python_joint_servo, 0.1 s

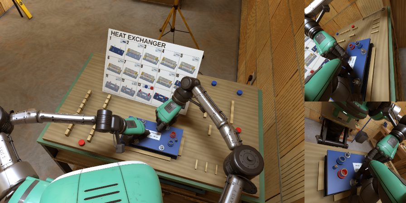R joints 98 23 -86 67 125 -98 -94, 499 -52 72, -1 0 -100, -79 62 1, 10, tips 17 29 107, 18 65 108, 7 44 74, -10 40 66, -21 39 60. L joints 116 56 -104 132 79 -51 31, 404 51 72, 0 0 -100, -63 78 0, 10, tips 17 -29 107, 17 -65 108, 6 -43 74, -10 -40 66, -21 -39 60. Torso joints 216. Base. Camera 14 -89 907, 58 13 -81, 26 -96 4
right.servo_j([1.708, 0.408, -1.494, 1.173, 2.181, -1.705, -1.646])
right.gripper.move(0.010)
right.move_thumb(0.017, 0.029, 0.107)
right.move_index(0.018, 0.065, 0.108)
right.move_middle(0.007, 0.044, 0.074)
right.move_ring(-0.010, 0.040, 0.066)
right.move_little(-0.021, 0.039, 0.060)
left.servo_j([2.017, 0.984, -1.811, 2.312, 1.373, -0.888, 0.542])
left.gripper.move(0.010)
left.move_thumb(0.017, -0.029, 0.107)
left.move_index(0.017, -0.065, 0.108)
left.move_middle(0.006, -0.043, 0.074)
left.move_ring(-0.010, -0.040, 0.066)
left.move_little(-0.021, -0.039, 0.060)
torso.move(0.216)
base.move(0.000, 0.000, 0.000)

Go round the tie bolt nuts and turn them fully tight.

right.servo_j([1.709, 0.415, -1.494, 1.182, 2.179, -1.695, -1.628])
right.gripper.move(0.009)
right.move_thumb(0.017, 0.031, 0.107)
right.move_index(0.018, 0.063, 0.108)
right.move_middle(0.007, 0.043, 0.074)
left.servo_j([2.012, 0.992, -1.808, 2.305, 1.399, -0.875, 0.488])
left.gripper.move(0.009)
left.move_thumb(0.017, -0.031, 0.107)
left.move_index(0.017, -0.063, 0.108)
